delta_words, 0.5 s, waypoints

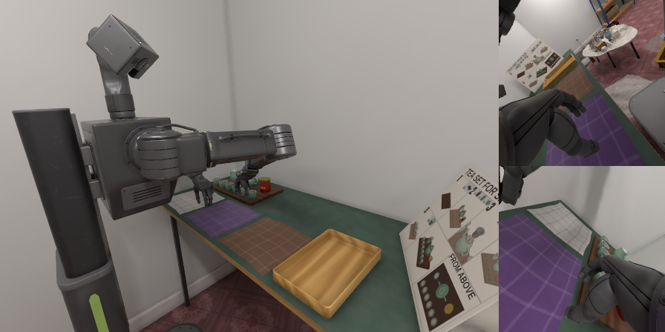R -56 403 977, 0 100 0, -56 1 83, 49, tips 13 8 105, 20 70 105, 6 70 105, -8 34 56, -18 33 50. L -216 391 877, 0 100 0, -71 0 70, 50, tips 13 -8 105, 20 -70 106, 5 -71 105, -8 -34 55, -18 -33 50. Base. Camera 483, -2 27 96, 100 6 0

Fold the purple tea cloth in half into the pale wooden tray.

R left 16 down 36 away 22 ccw 7 open 1t500500500i500499500m500499500r500500500l500500500 L left 12 down 48 near 6 cw 5 open 1t500499500i500500500m500500500r500500499l500500500 B500500500
